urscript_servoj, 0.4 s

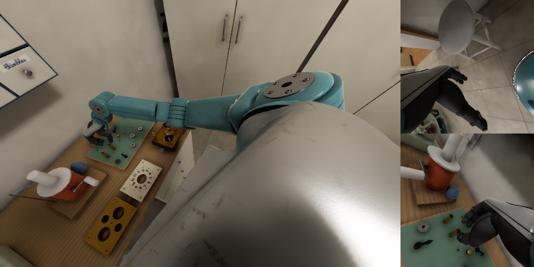R joints 57 9 -41 55 47 -59 -21, 628 -75 843, -1 0 -100, 72 69 0, 24, tips 15 27 124, 24 67 126, 6 66 125. L joints -17 36 -34 101 7 -83 80, 103 306 611, -63 -10 -77, -52 -69 51, 96, tips 15 12 123, 21 -106 124, 4 -106 125. Torso joints 320. Base. Camera 104 -59 1363, 31 -46 -83, -83 -56 0
servoj([0.9927, 0.1526, -0.7099, 0.9681, 0.8287, -1.0320, -0.3580]) # right
rq_move(191) # right
set_thumb([0.015, 0.027, 0.124]) # right
set_index([0.024, 0.067, 0.126]) # right
set_middle([0.006, 0.066, 0.125]) # right
servoj([-0.2961, 0.6369, -0.6008, 1.7702, 0.1255, -1.4485, 1.4001]) # left
rq_move(0) # left
set_thumb([0.015, 0.012, 0.123]) # left
set_index([0.021, -0.106, 0.124]) # left
set_middle([0.004, -0.106, 0.125]) # left
set_torso([0.320])
set_base([0.000, 0.000, 0.0000])

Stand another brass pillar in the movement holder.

servoj([0.9879, 0.1500, -0.7098, 0.9574, 0.8280, -1.0191, -0.3651]) # right
rq_move(192) # right
set_thumb([0.016, 0.027, 0.124]) # right
set_base([0.000, 0.000, 0.0003])
